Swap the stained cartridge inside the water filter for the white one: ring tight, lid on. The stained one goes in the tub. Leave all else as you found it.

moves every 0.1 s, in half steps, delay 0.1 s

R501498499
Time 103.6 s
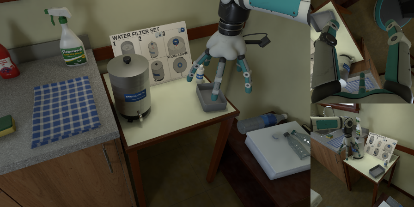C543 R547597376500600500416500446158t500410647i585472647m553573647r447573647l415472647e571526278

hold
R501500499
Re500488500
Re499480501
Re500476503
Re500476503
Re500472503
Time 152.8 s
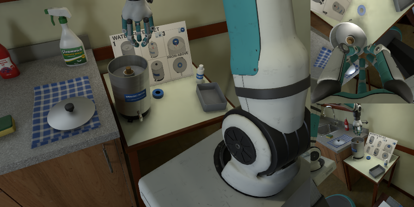C543 R480594429501600500507500400031t500476647i522493647m513518647r487519647l478493646e525497344

R440580518499528501500
R454582512500526503500
R476568506501520501500
R493546501501514501500
R501522499
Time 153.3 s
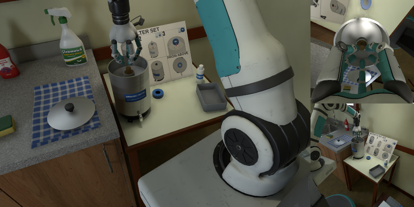C543 R469612432501600499487499401036t500474647i525492647m515521647r485521647l475492646e517505353

hold
hold
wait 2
R501498501
hold
hold
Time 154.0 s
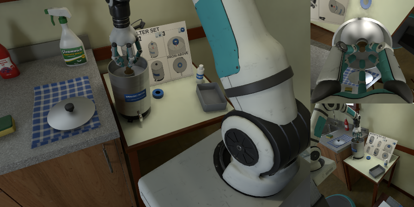C543 R469614432500600499486499401036t500474647i525492647m516521647r485521647l475492646e517506354

hold
R504506499
R504518499
R503528500
R501532499t500502500i498501500m499498500r501499500l501501500
R501530499t500505500i495502500m497496500r503496500l504502500
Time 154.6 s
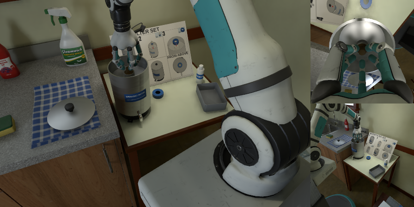C543 R469619432500600499486499401036t500474647i525492647m516521647r485521647l475492646e516507355

R501522499
R503512497t500505500i495502500m496496500r503496500l505501500
Rt500505500i495502500m496496500r503496500l505501500
R503498500t500505500i495501500m496496500r503496500l505501500
Rt500505500i494501500m497495500r503496500l505502500
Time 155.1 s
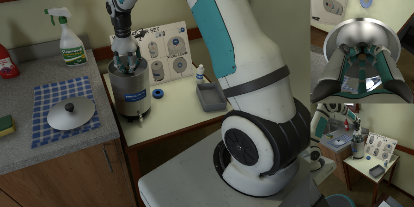C543 R469623432500600499486499401022t500481647i518494647m511516647r489516647l481494647e515509357

Ri494502500m497495500r503495500l505502500
Rt500500499i499500499m500499499r500499499l505502499
Rt500512493i483506489m489485489r510486490l516505490
Rt500524484i468510474m480473474r519474475l530510476
Rt500528481i464512469m477469469r522470470l534511470
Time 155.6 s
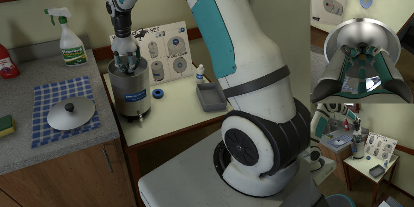C543 R469623432500600499486499401016t500484646i515495647m509513647r490513647l485495647e515509357

Rt500522486i469510477m481474477r519475478l529509478
R501486499i470509477r518475478
R501470499
R503448500
R504426499
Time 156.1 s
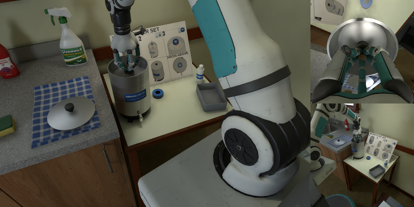C543 R469619432500600499486499401015t500485646i515496646m509513646r491513646l486495646e516508356

R503412500t500524483i467510473m480471472r521472474l531510474
R503410500t500527481i463511469m478468468r522470470l534511470
R506406500500502500500t500529478i461512464m476466463r524468465l537512465
R511398500500504500500
R538412503500504500500m476466464l537512466
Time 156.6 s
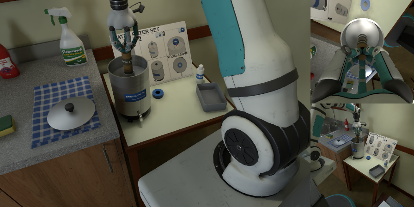C543 R469596432500600500485500401015t500485646i515496646m509513646r491513646l486496646e519502350

R576448508500504500500
R606478511499504499500
R616492513499504499500
R616498513500504500500
R616500513500504500500
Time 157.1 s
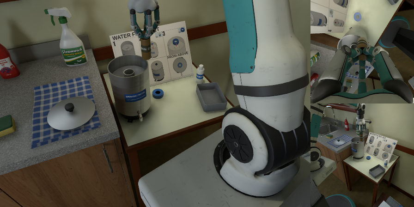C543 R495586435500600500480500402014t500485646i515496646m509513646r491513646l486496646e531495344

R616498510500504500500
R616498510500504500500
R616498513500504500500
R616498513500504497500
R614498511500504497500
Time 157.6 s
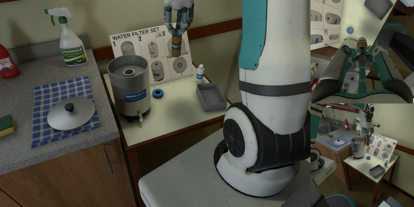C543 R526586439499600499477499403014t500485646i515496646m509513646r491513646l486496646e541493343

R614498511501504499500
R613506510500506500500
R611520511500506500500
R602540509500506497500
R589562507500506497500
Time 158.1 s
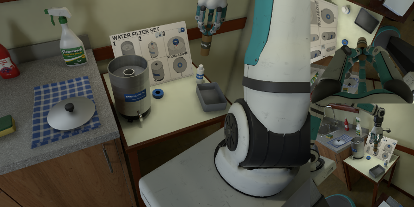C543 R552590442499600500473499404014t500485646i515496646m509513646r491513646l486496646e548494345

R566582504
R544598503500504500500
R524608499501506499500
R509612497501506499500
R502608496
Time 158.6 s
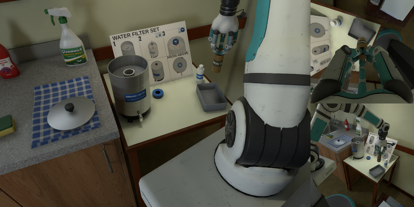C543 R566615443500600499468499405014t500485646i515496646m509513646r491513646l486496646e554500355

R499606496500504500500
R499590496
R500564497503502500500
R500534497503502500500
R500512497
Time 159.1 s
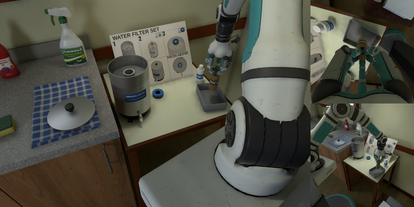C543 R566638443500600499466499406014t500485646i515496646m509513646r491513646l486496646e555509366

hold
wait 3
R499498496
hold
hold
R499496499
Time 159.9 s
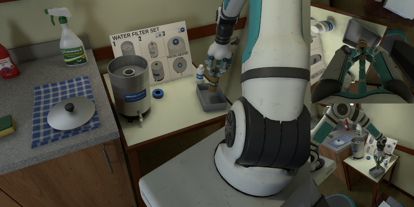C543 R565639443500600500465499406014t500485646i515496646m509513646r491513646l486496646e555510367

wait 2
R500510497
R500526497
R500546497
R500558497
R500554497
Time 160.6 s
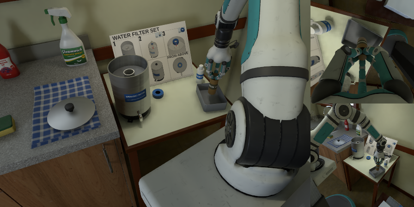C543 R565645443500600499465499406014t500485646i515496646m509513646r491513646l486496646e556513369

R500538497t500526481i463511468m478467467r524470469l535511469
R500524497t500522486i468509476m481472475r520475477l530509477
R500516497t500518489i472508480m483475479r518478481l526508481
R500506500t501516491i475507483m485478482r516481484l523507484
Rt501515492i477506485m486480484r515483486l521506486
